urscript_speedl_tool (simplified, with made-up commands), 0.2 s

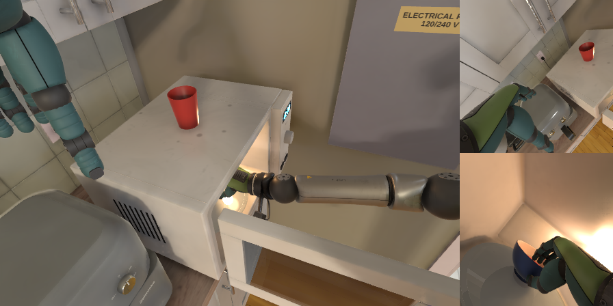R -107 573 507, -64 72 28, -66 -70 29, 32, tips 15 22 125, 21 69 126, 4 69 125, -13 70 122, -28 72 109. L -160 128 184, 0 100 0, 75 0 -66, 96, tips 15 12 123, 21 -106 124, 4 -106 125, -13 -107 122, -28 -104 102. Camera 630, -5 65 75, 100 8 0

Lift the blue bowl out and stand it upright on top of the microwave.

right: speedl(in_tool([0.000, 0.003, -0.001, 0.00, 0.00, 0.00]), a=5)
right: rq_move(180)
right: set_thumb([0.000, 0.006, 0.001])
right: set_index([0.000, 0.000, 0.000])
right: set_middle([0.000, 0.000, 0.000])
right: set_ring([0.000, 0.000, 0.000])
right: set_little([0.000, 0.000, 0.000])
left: speedl(in_tool([0.000, 0.000, 0.000, 0.00, 0.00, 0.00]), a=5)
left: rq_move(0)
left: set_thumb([0.000, 0.000, 0.000])
left: set_index([0.000, 0.000, 0.000])
left: set_middle([0.000, 0.000, 0.000])
left: set_ring([0.000, 0.000, 0.000])
left: set_little([0.000, 0.000, 0.000])
